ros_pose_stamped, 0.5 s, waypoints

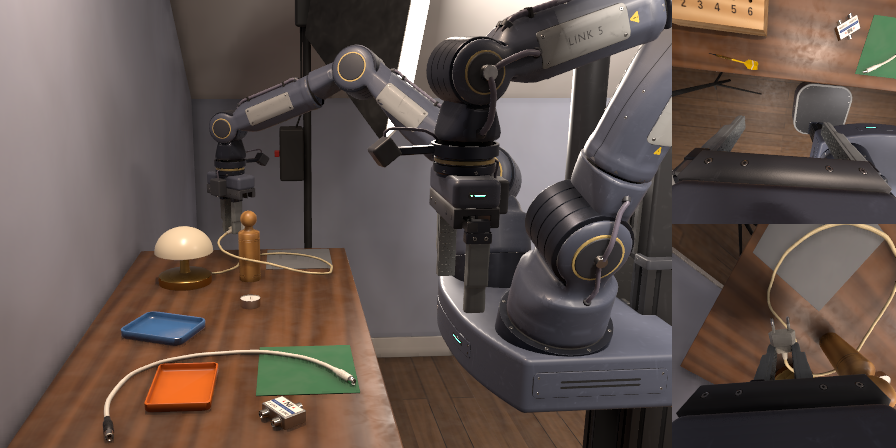R 551 -489 92, 1 0 -100, -68 74 -1, 21. L 261 360 240, 0 0 -100, 0 -100 0, 110. Base. Camera 461 1093 490, -9 -97 -24, -100 9 0
right_pose: {position: {x: 0.5511, y: -0.4890, z: 0.0920}, orientation: {x: -0.363, y: 0.932, z: -0.003, w: 0.002}}
right_gripper: {position: 0.0208}
left_pose: {position: {x: 0.2612, y: 0.3599, z: 0.2401}, orientation: {x: 1.000, y: 0.000, z: -0.001, w: 0.000}}
left_gripper: {position: 0.1100}
base: {forward: 0.0000, left: 0.0000, turn_left: 0.000}

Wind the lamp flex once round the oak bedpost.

right_pose: {position: {x: 0.5123, y: -0.4987, z: 0.0880}, orientation: {x: -0.185, y: 0.983, z: -0.003, w: 0.001}}
right_gripper: {position: 0.0003}
left_pose: {position: {x: 0.2613, y: 0.3602, z: 0.2400}, orientation: {x: 1.000, y: 0.000, z: -0.001, w: 0.000}}
base: {forward: 0.0002, left: 0.0002, turn_left: 0.000}
